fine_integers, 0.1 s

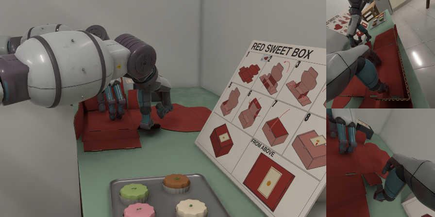R 837 -10 35, 11 11 -99, 67 72 16, 25, tips 26 27 132, 25 90 135, 8 54 93. L 722 203 23, 1 0 -100, -29 96 -1, 84, tips 22 -6 153, 30 -111 155, 6 -109 154. Base. Camera 616 -917 318, 25 94 -25, 97 -25 0
83709,-997,3489,11250,28575,2215,2513,2576,2686,13208,2469,9031,13498,840,5447,9311,72227,20288,2256,-4601,31006,-77,8366,2180,-586,15336,2970,-11062,15484,600,-10922,15438,0,0,0

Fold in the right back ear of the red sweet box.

83799,-1022,3089,11335,28582,2199,2332,2892,2872,13176,2467,9037,13492,840,5449,9324,72080,20438,620,-4574,31162,71,8683,2175,-572,15314,2970,-10962,15384,575,-11632,15629,3,-5,-1
